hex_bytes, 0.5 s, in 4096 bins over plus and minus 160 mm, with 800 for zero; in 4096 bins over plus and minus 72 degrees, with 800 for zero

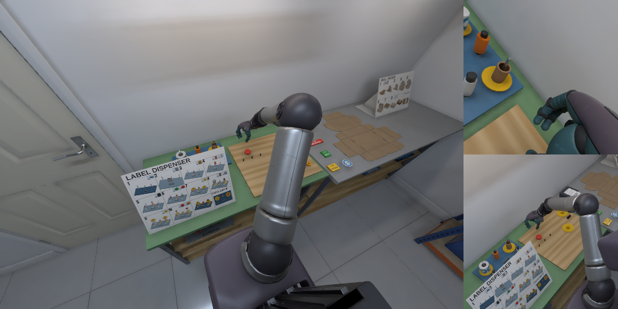R 69 622 684, -1 100 0, -69 -1 72, 35, tips 15 22 124, 24 72 125, 7 71 125, -10 40 66, -21 39 60. Base. Camera 764, 0 75 67, 100 0 0

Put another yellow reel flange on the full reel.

3F53BB8FA7FC7FC92EA2A800800800800800800800800800800800800800800800800800800
